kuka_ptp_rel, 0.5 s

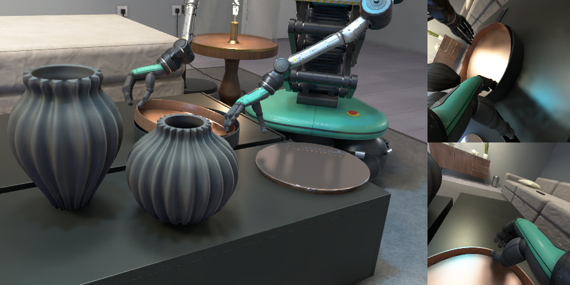R joints 37 53 -42 73 -15 -50 137, 581 -529 371, 44 -11 -89, 28 -93 25, 15, tips 15 28 125, 21 61 125, 4 56 126, -12 58 122, -28 60 109. L joints 64 -10 -98 46 11 -25 24, 466 -201 290, 24 8 -97, -32 95 0, 96, tips 15 12 123, 21 -106 124, 4 -106 126, -12 -107 122, -28 -104 102. Torso joints 24. Camera 1879 27 810, -90 -21 -37, -25 97 5

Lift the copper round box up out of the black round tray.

R: PTP_REL {A1 0.18, A2 -0.11, A3 -0.03, A4 -0.65, A5 0.00, A6 0.49, A7 -0.05}
R: GRIP(8.2)
R: SET_index({index_x 0.0, index_y -8.1, index_z 0.2})
R: SET_middle({middle_x 0.0, middle_y -2.8, middle_z 0.1})
R: SET_ring({ring_x 0.0, ring_y -4.8, ring_z 0.1})
R: SET_little({little_x -0.1, little_y -5.0, little_z 0.1})
L: PTP_REL {A1 -2.86, A2 2.12, A3 4.83, A4 2.16, A5 -1.98, A6 -0.65, A7 -4.15}
